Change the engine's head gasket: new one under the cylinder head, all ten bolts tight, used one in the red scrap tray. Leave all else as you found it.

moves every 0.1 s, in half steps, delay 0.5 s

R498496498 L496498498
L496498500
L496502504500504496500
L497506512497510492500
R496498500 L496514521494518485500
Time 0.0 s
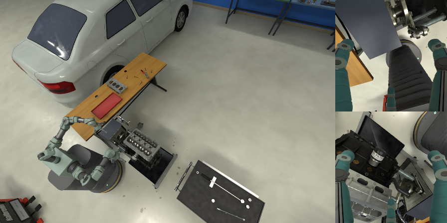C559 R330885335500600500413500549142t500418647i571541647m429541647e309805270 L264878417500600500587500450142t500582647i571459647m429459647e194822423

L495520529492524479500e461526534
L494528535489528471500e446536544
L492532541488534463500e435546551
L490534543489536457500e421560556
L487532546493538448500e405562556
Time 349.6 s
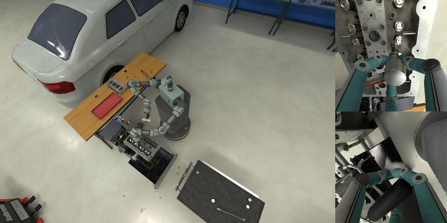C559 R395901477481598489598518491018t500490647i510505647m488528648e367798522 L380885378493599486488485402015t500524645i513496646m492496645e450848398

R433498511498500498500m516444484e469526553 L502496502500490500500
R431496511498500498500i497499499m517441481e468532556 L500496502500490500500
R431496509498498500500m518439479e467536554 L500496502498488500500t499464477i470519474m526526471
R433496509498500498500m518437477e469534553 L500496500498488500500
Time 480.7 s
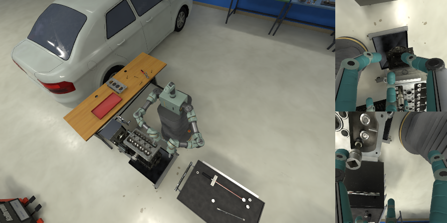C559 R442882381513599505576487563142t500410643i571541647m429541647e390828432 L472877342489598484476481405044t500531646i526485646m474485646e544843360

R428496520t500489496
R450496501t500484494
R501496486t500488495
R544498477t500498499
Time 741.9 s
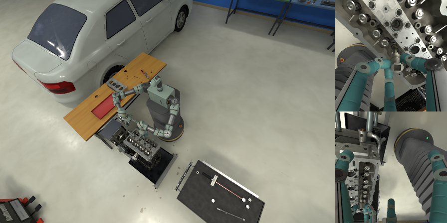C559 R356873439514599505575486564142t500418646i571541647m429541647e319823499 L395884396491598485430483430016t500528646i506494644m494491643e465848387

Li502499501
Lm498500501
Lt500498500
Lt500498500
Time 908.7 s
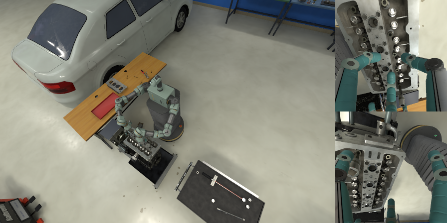C559 R357877415514599505575486564142t500416646i571541647m429541647e330826480 L392872372491598485475483404044t500530647i526485647m474485647e463840387

R478498522t500507502
R447496532t500500499
R439496535t500497499
R434496527t500493498
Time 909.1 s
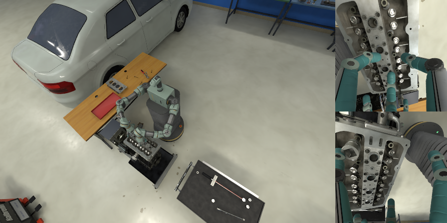C559 R368878410514599506575486564142t500414645i571541647m429541647e336825473 L393872372490598485476483404044t500530647i526485647m474485647e464840387

R435496515t500487496
R473498495t500483495
R522500482t500494498
R556498474t500501500
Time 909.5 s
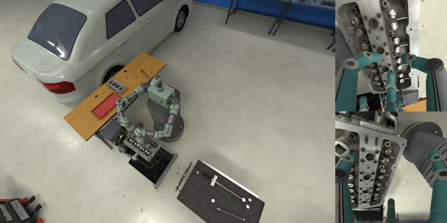C559 R365877414514599505574486565141t500428650i571541647m429541647e332826477 L393872372490598485476483404044t500530647i526485647m474485647e464840387

R563496471
R564496479t500505502
R565498489t500510504
R527500509t500513506
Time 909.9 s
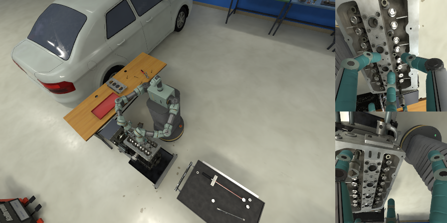C559 R357877415514599505575486564142t500415646i571541647m429541647e330826480 L392872372491598485476483404044t500530647i526485647m474485647e463840387

R478498522t500506502
R447496532t500499500
R439496535
R434496527t500494498
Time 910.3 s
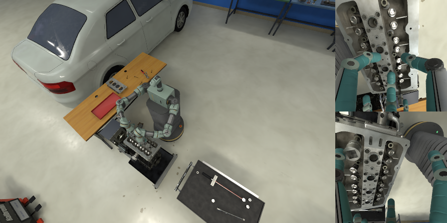C559 R368877410514599505575486564142t500415645i571541647m429541647e336825473 L393872372491598485476483404044t500530647i526485647m474485647e464840387

R429496517t500488496
R446496506t500482494
R476498501t500491496
Rt500500499
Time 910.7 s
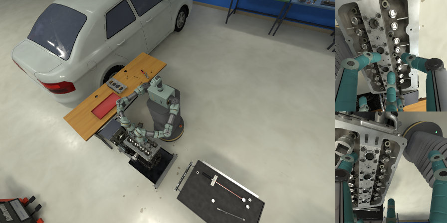C559 R366877413514599505574486565142t500426649i571541647m429541647e334826475 L393872372490598485476483404044t500530647i526485647m474485647e464840387

Rt500503501
hold
hold
hold
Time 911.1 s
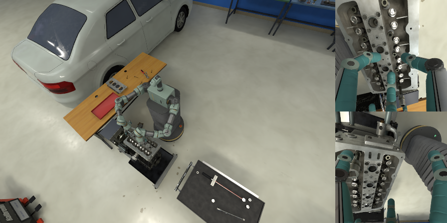C559 R355877416514599505575486564142t500416646i571541647m429541647e329826481 L392872372491598485476483404044t500530647i526485647m474485647e463840387

R515500490
R530500479
R545498471
R549498471
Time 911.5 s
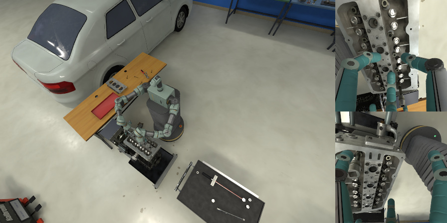C559 R355877416514599505575486564142t500417646i571541647m429541647e329826481 L393872372490598485476483404044t500530647i526485647m474485647e464840387

R553496470t500501500
R558498474
R562500496t500508504
R552504521t500508503
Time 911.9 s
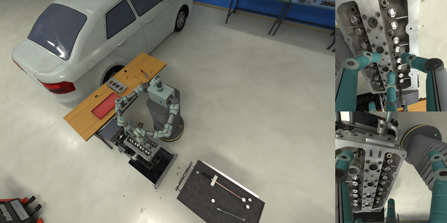C559 R358877414514599505575486564142t500418647i571541647m429541647e331826479 L392872372491598485476483404044t500530647i526485647m474485647e463840387

R520502534t500502501
R481500534t500499500
R457498531t500498499
R451498531
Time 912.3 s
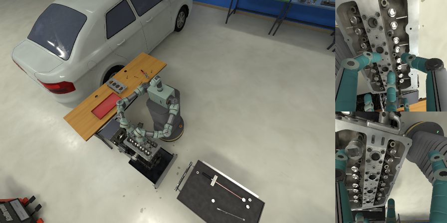C559 R366877408514599506575486564142t500416645i571541647m429541647e336825473 L392872372491598485476483404044t500530647i526485647m474485647e463840387

R451498533
R447496530t500495498
R443494508t500492498
R450490485t500496499
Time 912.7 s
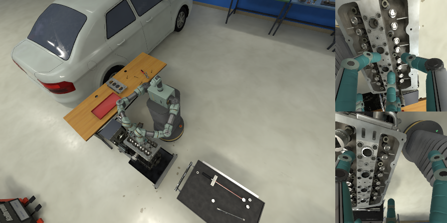C559 R369878413513599505575486564142t500419647i571541647m429541647e335826474 L393872372490598485476483404044t500530647i526485647m474485647e464840387

R483490472t500499500
R521492472t500501500
R545496473
R552498474t500501500
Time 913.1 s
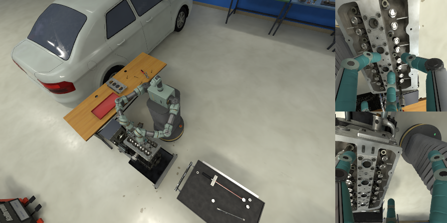C559 R359878418514599505575486564142t500418647i571541647m429541647e329826482 L393872372490598485476483404044t500530647i526485647m474485647e463840387

R551498473
R556498476t500504502
R560502496t500507503
R552504521t500507503
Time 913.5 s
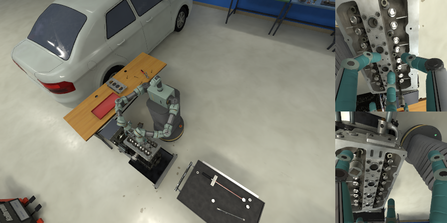C559 R358877413514599506575486564142t500417647i571541647m429541647e331826479 L392872372491598485476483404044t500530647i526485647m474485647e463840387

R522504534t500502501
R481500534t500499500
R455498531t500498499
R449496529
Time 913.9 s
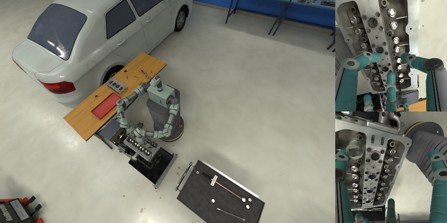C559 R366877408514599506575486564142t500416646i571541647m429541647e336825473 L392872372491598485476483404044t500530647i526485647m474485647e464840387

R451498531
R445498530t500494498
R441494508t500491497
R446490486t500492497
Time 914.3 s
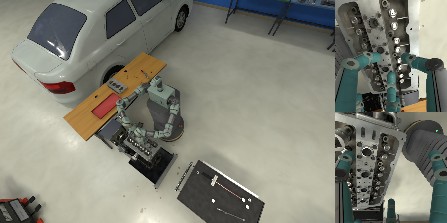C559 R369878413513599505575486564142t500419647i571541647m429541647e335826474 L393872372490598485476483404044t500530647i526485647m474485647e464840387

R483492472t500499499
R521494472
R548496475t500502501
R554496474
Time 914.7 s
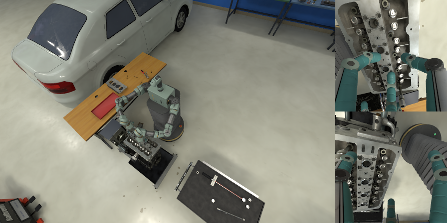C559 R361878418514599505575486564142t500420648i571541647m429541647e330826480 L393872372490598485476483404044t500530647i526485647m474485647e463840387

R551496473
R556498474t500505502
R560502496t500508503
R552506521t500506502
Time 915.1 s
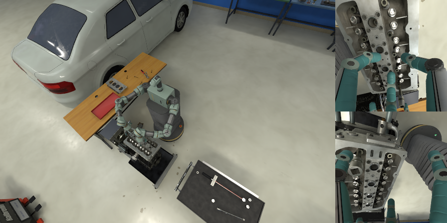C559 R359877413514599506575486564142t500417646i571541647m429541647e332826477 L393872372491598485476483404044t500530647i526485647m474485647e463840387

R520504534t500501500
R481500534t500499500
R457498531
R451498531
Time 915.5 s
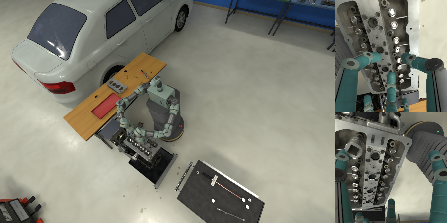C559 R368877408514599506575486564142t500418647i571541647m429541647e337825472 L393872372491598485476483404044t500530647i526485647m474485647e464840387

R451498533
R447496530t500496498
R443492508t500493497
R446490488
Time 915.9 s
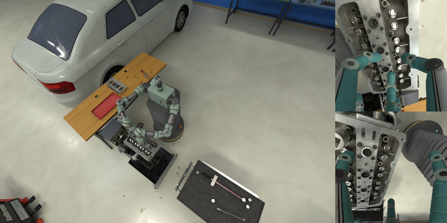C559 R368878414514599505575486564142t500419647i571541647m429541647e333826476 L393872372490598485476483404044t500530647i526485647m474485647e464840387

R464490480t500499500
Rt500501500
hold
Rt500501500
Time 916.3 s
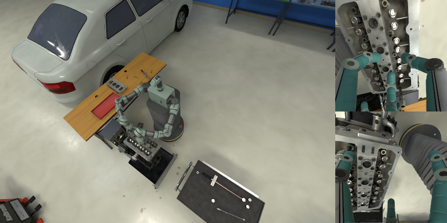C559 R360878418514599505575486564142t500419647i571541647m429541647e329826481 L393872372490598485476483404044t500530647i526485647m474485647e464840387

hold
R500492504 L495496507500502500500
R499466510 L466496526498512498500
R494442521 L435496549498524496500
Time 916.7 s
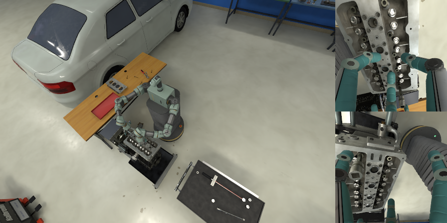C559 R354877415514599506575486564142t500418646i571541647m429541647e330826480 L393872372491598485476483404044t500530647i526485647m474485647e463840387

R471448547 L411494568495532494500
R443474574 L401492573495534494500e397502549
R423500594 L399492573495534494500e395504557
R420508599 L399494573498534496500e394504563
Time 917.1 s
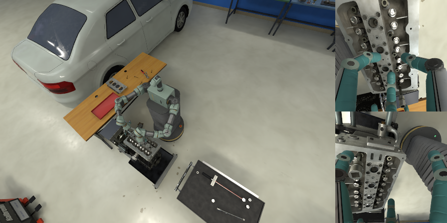C559 R354876415514599505575486564142t500418646i571541647m429541647e330826480 L392872372490598485475483405044t500530647i526485647m474485647e463840387

R422508599 L401494575498534496500e397502571
R427508592 L405492572496534496500e398500579
R450504564 L407492572496534496500e398494587
L413494567496532496500e412478584
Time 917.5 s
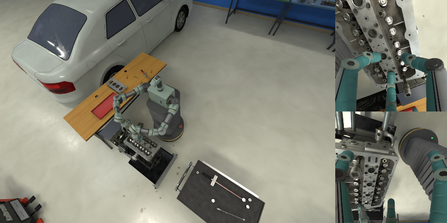C559 R347869426514599505575486564142t500418646i571541647m429541647e323821491 L375872384491598485455482412044t500530647i526485647m474485647e446839394

L441496546498522498500
R504496500 L472496523
hold
hold
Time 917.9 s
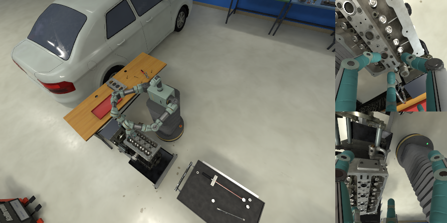C559 R334871440514599505575486564142t500418646i571541647m429541647e317823504 L359871395491598485440483422044t500530647i526485647m474485647e433839404

L506496501
hold
hold
L506496501
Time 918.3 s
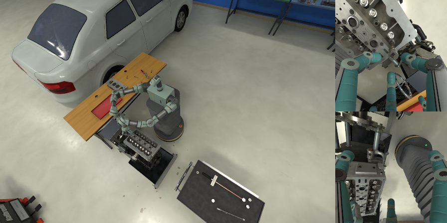C559 R333872442514599505575486564142t500418646i571541647m429541647e315824508 L349871402491599485431483430044t500530647i526485647m474485647e421836415

L508496499
hold
hold
hold
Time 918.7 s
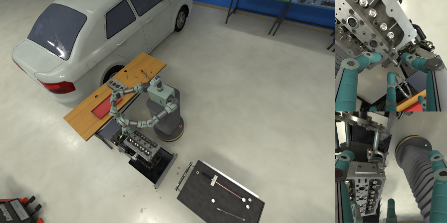C559 R333871442514599505575486564142t500418646i571541647m429541647e315824508 L349871403491598485431483430044t500530647i526485647m474485647e422836414

hold
L502508500
L500520496
L499532494
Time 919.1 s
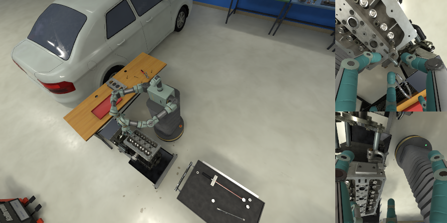C559 R333871442514599505575486564142t500418646i571541647m429541647e315824508 L349871402491598485431483430044t500530647i526485647m474485647e422836414

L497534494
L497534492
L497532492
hold
L504508498
hold
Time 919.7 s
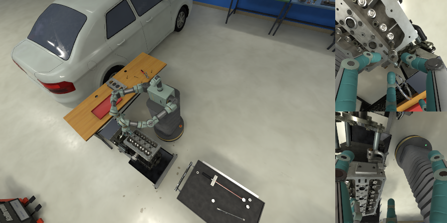C559 R333871442514599505575486564142t500418646i571541647m429541647e315824508 L349875401491598485431483430044t500530647i526485647m474485647e421839415

hold
hold
Lt500496500i496502500m504502500
Lt500488500i489506500m511506500
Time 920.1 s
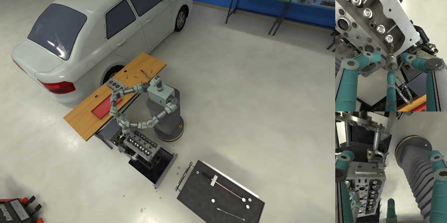C559 R333871442514599505575486564142t500418646i571541647m429541647e315824508 L347880400491598485431483430044t500530647i526485647m474485647e421841416

Lt500488500i489506500
Lt500495499i494504498m506503498
Lt500485493i481511489m519511489
Lt500481490i476514485m524514485
Lt500476487i471516480m529517480
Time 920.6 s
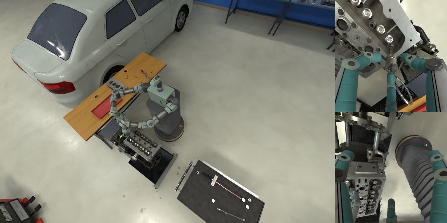C559 R333871442514599505575486564142t500418646i571541647m429541647e315823508 L347880400491598485431483430040t500528647i525486647m476486647e421841416

Lt500474484i468518475m532518475
Li469517476
Lt500476486i470516478m531517477
Lt500477487i471516479m530517478
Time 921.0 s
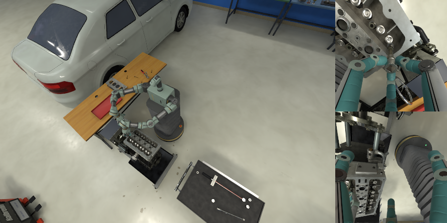C559 R333871442514599505575486564142t500418646i571541647m429541647e315824508 L347880400491598485431483430018t500517645i515492645m485492645e421841416

hold
L504496504500498500500t500478487i472515480m529516479
R506496497 L504496504500486502500t500478488i473515481m529516480
R508496495 L504496504502472504500t500479488i473514481m528516480
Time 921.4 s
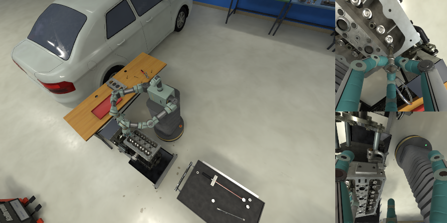C559 R333871442514599505575486564142t500418646i571541647m429541647e315823508 L347880400491598485431483430017t500516645i514492645m485492645e421841416

L506496503503462506500
R506496497 L506496501505458508500
L506496501503458508500t500484493i478508488m521514487
L504496502505458508500t500486493i480507489m519513488
L504496504505458506500
L504494504505460506500i480507490m518513489
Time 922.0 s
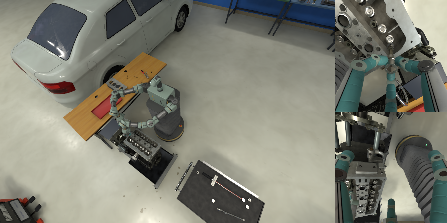C559 R333871442514599505575486564142t500418646i571541647m429541647e316823508 L347880400491598485441483421017t500516645i515494645m486491645e421841416

L507486505502470504500t500487493i481506490m518512489
L507474505t500488494i481505491m517512490
L509456509500496502500t500487494i480506490m518512489
L515446507i481506490m517512489
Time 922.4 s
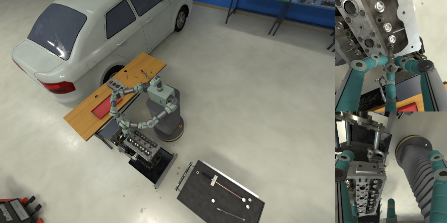C559 R333871441514599505575486564142t500418646i571541647m429541647e316823507 L347880400491598485463483409017t500516646i515493645m486491645e421841415

L543454487t500488494i482506491
L574474460
L600490439
L602498435t500486493i481508489m521512487
